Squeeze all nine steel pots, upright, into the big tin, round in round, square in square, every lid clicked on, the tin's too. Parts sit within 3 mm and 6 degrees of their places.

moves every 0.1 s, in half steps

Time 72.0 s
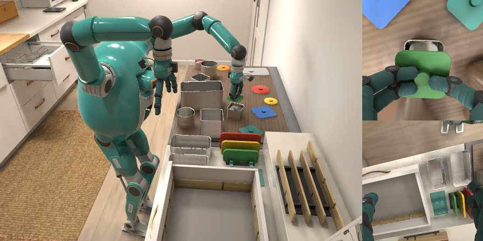C533 R483623471501600500527500596126t500425646i512574647m488574647e412576491 L562686584500600499453500412013t500516629i512486631m488486631e520608643

L508530494t500491496
L506536494i500510494
L506532496
L504528498
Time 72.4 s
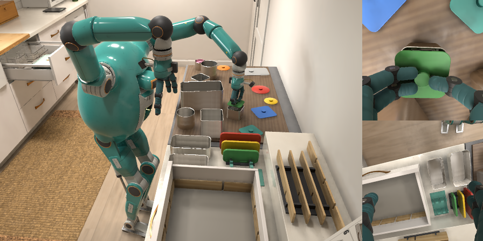C533 R483623471500600500527500596126t500425646i512574647m488574647e412576491 L563694583500600500453500412013t500517630i512486631m488487631e521612641

L500522498
L500518500
L500516500
L500516500
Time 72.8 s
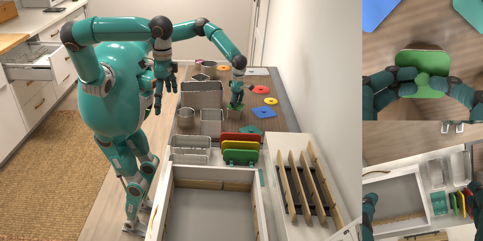C533 R483623471501600500527500596126t500425646i512574647m488574647e412576491 L563698583500600500453500412013t500516630i512486631m488487631e522615641

L500516500
L500518500t500490495m500509495
L500524502t500489494i500511493m500510494
L500530502t500488494i500512493m500511494
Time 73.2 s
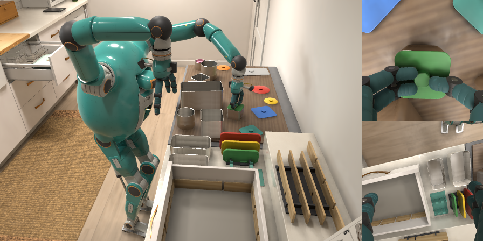C533 R483623471500600500527500596126t500425646i512574647m488574647e412575491 L563699583501600499453500412014t500517628i512485630m488486630e522616641

L500534502t500487492i500512494m500512494
L500534502t500487493i500512495
hold
hold
hold
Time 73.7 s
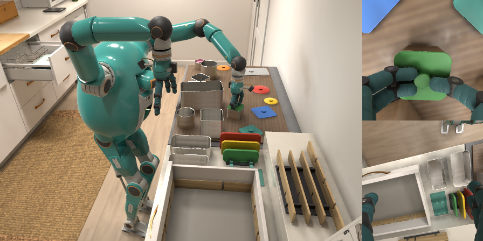C533 R483623471500600500527500596126t500425646i512574647m488574647e412576491 L563699583501600499453500412014t500517627i512485629m488486629e522616641

L500516502
L500502502t500487495m500511496
L500488502
L498470504
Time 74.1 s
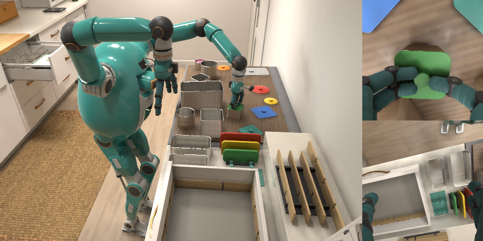C533 R483623471500600500527500596126t500425646i512574647m488574647e412576491 L563698583500600500453500412013t500516628i512485631m488486631e522615641

L493444512500502500500t500490495i500510495m500510495
L489428519t500489494i500511494m500511494e485450521
L484420529500504500500t500492496i500509495m500508495
L482414535500506500500t500491496i500510495m500509495
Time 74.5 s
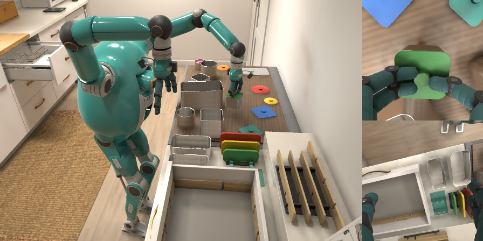C533 R483623471501600500527500596126t500425646i512574647m488574647e411575491 L560681588501600499450500413013t500516628i512485631m488486631e519605647

L482420537t500490495i500511494m500510494
L482426535502504502500t500489494m500511494
L482444533502506502500
L482462535500506500500
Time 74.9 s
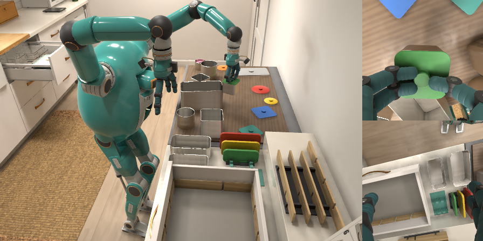C533 R483623471501600500527500596126t500425646i512574647m488574647e412575491 L556667596500600500447500415013t500516629i512486631m488486631e515597656

L477480545500506500500
L471490558500508500500
L462496572500510502500e474484575
L455498584500512502500e467486582
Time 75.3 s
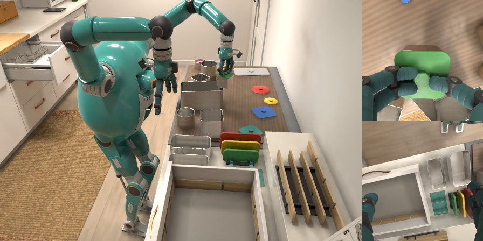C533 R483623471501600500527500596126t500425646i512574647m488574647e412575491 L549665610500600499441500419013t500516629i512486631m488486631e511593670

L453500589502512502500
L453500589500512500500
L453500589500512500500
L451500591502512502500
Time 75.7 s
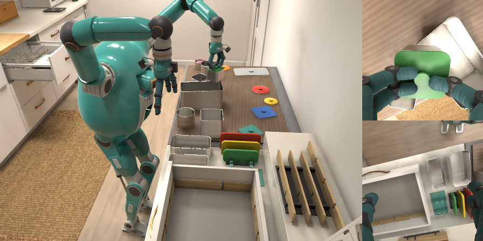C533 R483623471501600500527500596126t500425646i512574647m488574647e412575491 L539665630501600500434500425013t500516629i512486631m488486631e501593691

L453502589502514502500
L455506586500514502500
L457516582500512502500
L459526578502510500500
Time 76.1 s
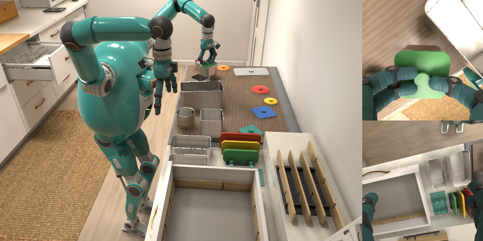C533 R483623471501600500527500596126t500425646i512574647m488574647e412575491 L529668649500600499427500432013t500516629i512486631m488486631e489600709

L462532570502510500500
L466532562500508500500
L473526551500506502500
L480518537502506502500
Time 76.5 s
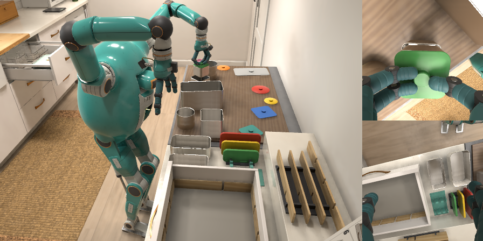C533 R483623471501600500527500596126t500425646i512574647m488574647e412575491 L522674662500600499423500436013t500516629i512486631m488486631e477609720

L489510519
hold
hold
hold
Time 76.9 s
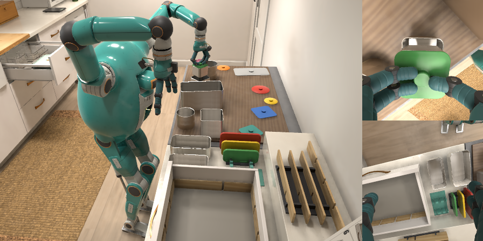C533 R483623471500600500527500596126t500425646i512574647m488574647e412575491 L521675663500600500422500437013t500516629i512486631m488486631e475610722

hold
L504502498498500500500
L504508496
L502516496
L500524498
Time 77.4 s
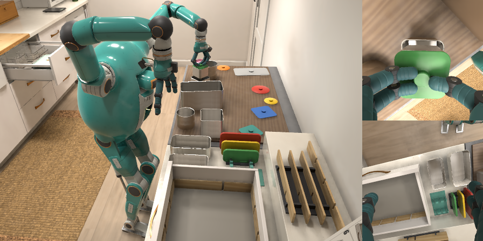C533 R483623471500600500527500596126t500425646i512574647m488574647e412575491 L522677663500600499422500437013t500516629i512486631m488486631e476610721

L500542500
L500560500
L498568500
L498564500
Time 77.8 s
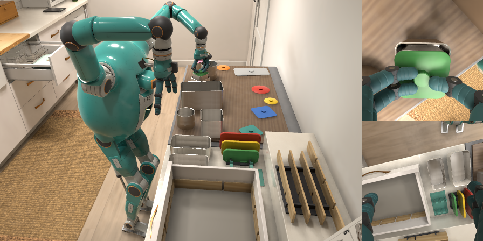C533 R483623471500600500527500596126t500425646i512574647m488574647e412575491 L522689663500600500422500437013t500516629i512486631m488486631e478611720

L500544500
L500522500
L500510500
L500506500
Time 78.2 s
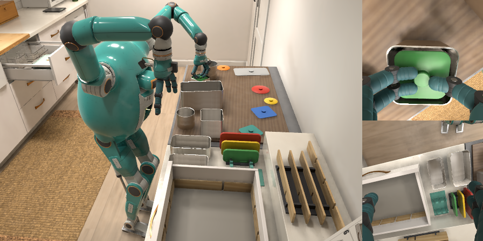C533 R483623471501600500527500596126t500425646i512574647m488574647e412575491 L522696663500600500422500437013t500516629i512486631m488486631e480612720

L500504500
hold
hold
hold
L498500502
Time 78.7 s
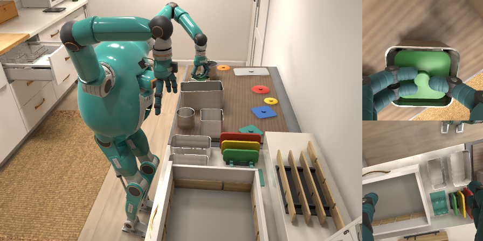C533 R483623471500600500527500596126t500425646i512574647m488574647e412575491 L522697663500600500422500437013t500516629i512486631m488486631e481612719

Lt500491496i500509495m500508495
L498500500t500497499i500503499m500503499
Lt500501500i500499500m500499500
Lt500502500i500498500m500498500
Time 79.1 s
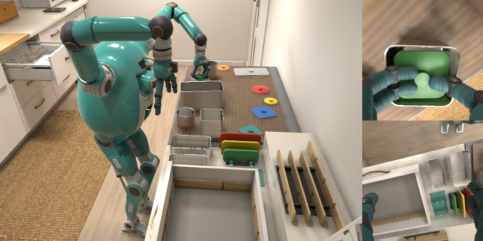C533 R483623471500600500527500596126t500425646i512574647m488574647e412575491 L521697663500600500422500437014t500516629i512485632m488486631e480612720

hold
Lt500501500i500498500m500497500
Lt500503500i500496499m500496499
L500496500t500502500
L500490500t500503501i500497500m500496500
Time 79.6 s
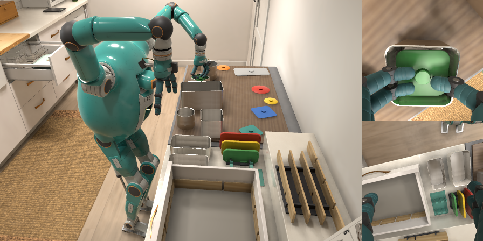C533 R483623471500600500527500596126t500425646i512574647m488574647e412575491 L522696663500600500422500437020t500519629i512482631m488482630e480612720

L500486500t500503500i500497500m500497500
L500482500t500502500
L500482500
L500484500
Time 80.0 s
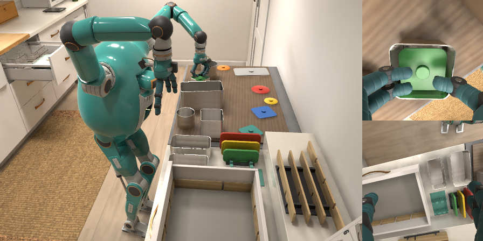C533 R483623471500600500527500596126t500425646i512574647m488574647e412575491 L521693663500600500422500437025t500522629i512479631m488479631e479612720

L500490500
hold
hold
hold
L495490510500496500500
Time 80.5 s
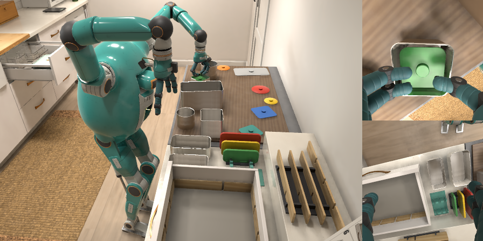C533 R483623471500600500527500596126t500425646i512574647m488574647e412575491 L521691663500600499422500437026t500522629i512479631m488479631e479612721

L489476521500492500500
L484462531500488500500
L480456535500486500500
L480462533500488500500
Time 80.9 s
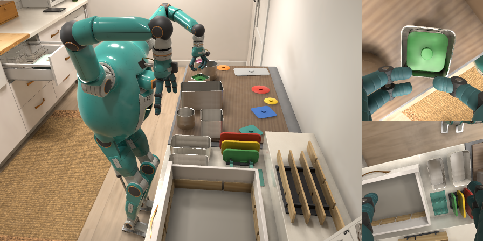C533 R483623471501600500527500596126t500425646i512574647m488574647e412575491 L518684669500600499428500431026t500522629i512479631m488479631e469614725

L484472525500492500500
L493484514
L500494504502498500500
hold
